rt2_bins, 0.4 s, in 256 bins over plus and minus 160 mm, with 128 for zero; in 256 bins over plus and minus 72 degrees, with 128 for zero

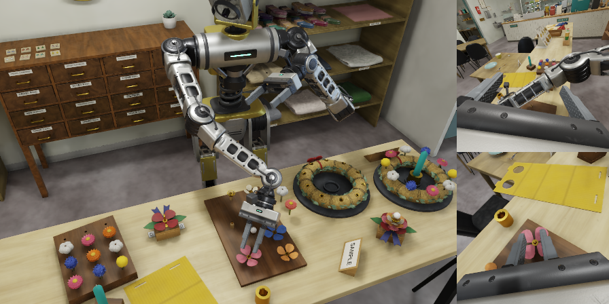R 657 -117 77, 58 -48 -66, -63 -78 0, 27. L 387 -12 391, 47 -83 -29, -86 -36 -37, 110. Base. Camera 1310 -348 975, -76 19 -62, 24 97 0

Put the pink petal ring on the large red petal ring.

0 129 128 116 128 128 128 192 128 128 128 128 128 128 0 128 128 128
